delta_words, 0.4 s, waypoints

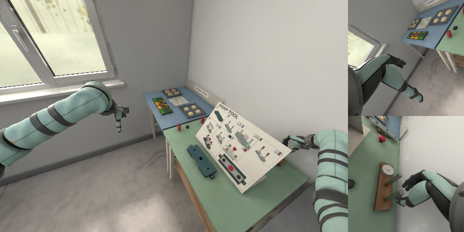R 636 530 409, 0 100 0, 9 0 100, 30, tips 13 18 105, 18 61 106, 3 61 105. L -230 341 398, 0 100 0, 15 0 -99, 81, tips 13 10 103, 18 -89 104, 3 -90 105. Base. Camera 1455, 0 61 79, 100 -1 0

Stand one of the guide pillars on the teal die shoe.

R left 1 down 25 ccw 1 close 1t500500500i500500500m500500500 L right 0 tipaway 0 B500500500
